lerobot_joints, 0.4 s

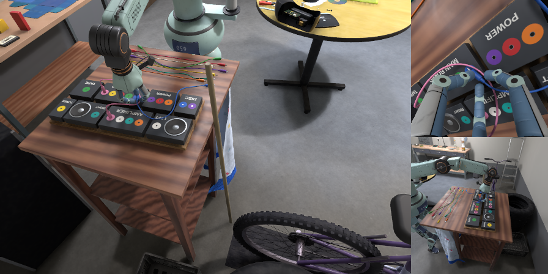R joints -5 58 33 -6 95 -20, 609 32 933, -25 -12 -96, 87 41 -28, 20, tips 0 -18 147, 16 9 147, -16 9 147. Torso joints 245. Base. Camera 1146 456 1478, -60 -21 -77, -27 96 -5
{"j1.pos": -5.1, "j2.pos": 58.2, "j3.pos": 32.5, "j4.pos": -6.3, "j5.pos": 95.2, "j6.pos": -19.6, "grip.pos": 14, "thumb_x.pos": 0.0, "thumb_y.pos": -18.1, "thumb_z.pos": 146.5, "index_x.pos": 15.9, "index_y.pos": 9.0, "index_z.pos": 146.7, "middle_x.pos": -15.7, "middle_y.pos": 9.1, "middle_z.pos": 146.8, "t1.pos": 244.9, "forward.pos": 0.0, "left.pos": 0.0, "turn_left.pos": 0.0}

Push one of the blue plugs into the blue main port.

{"j1.pos": -5.0, "j2.pos": 56.5, "j3.pos": 36.6, "j4.pos": -6.3, "j5.pos": 92.7, "j6.pos": -19.6, "grip.pos": 14, "thumb_x.pos": 0.0, "thumb_y.pos": -17.7, "thumb_z.pos": 146.7, "index_x.pos": 16.0, "index_y.pos": 8.9, "index_z.pos": 146.7, "middle_x.pos": -15.9, "middle_y.pos": 9.1, "middle_z.pos": 146.8, "t1.pos": 244.9, "forward.pos": 0.1, "left.pos": 0.0, "turn_left.pos": 0.0}
